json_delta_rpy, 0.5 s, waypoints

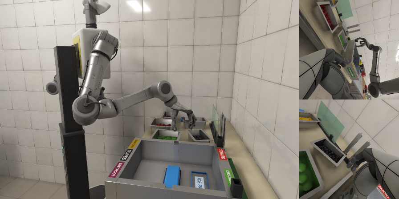R 336 -528 157, 4 -2 -100, 96 -28 4, 67, tips 12 9 134, 26 93 136, 7 92 135, -11 44 71. L 99 -16 214, -55 -80 24, -68 59 43, 104, tips 9 10 133, 25 -112 135, 6 -113 135, -11 -113 131. Base. Camera -255 -1215 490, 49 84 -21, 86 -51 -1

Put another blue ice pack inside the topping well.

{"right": {"position": {"x": 147.7, "y": 133.8, "z": -3.6}, "rotation": {"roll": -0.4, "pitch": -2.8, "yaw": 22.4}, "grip": 0.64, "thumb": {"thumb_x": 0.4, "thumb_y": 0.3, "thumb_z": 0.0}, "index": {"index_x": 0.0, "index_y": -0.7, "index_z": -0.8}, "ring": {"ring_x": 0.0, "ring_y": 0.1, "ring_z": -0.8}}, "left": {"position": {"x": 0.5, "y": 0.2, "z": -0.1}, "rotation": {"roll": -0.1, "pitch": 0.1, "yaw": 0.0}, "thumb": {"thumb_x": 0.0, "thumb_y": -0.1, "thumb_z": 0.0}, "index": {"index_x": 0.0, "index_y": -0.1, "index_z": 0.0}, "middle": {"middle_x": 0.0, "middle_y": 0.1, "middle_z": 0.0}}, "base": {"forward": 0.1, "left": 0.0, "turn_left": 0.0}}
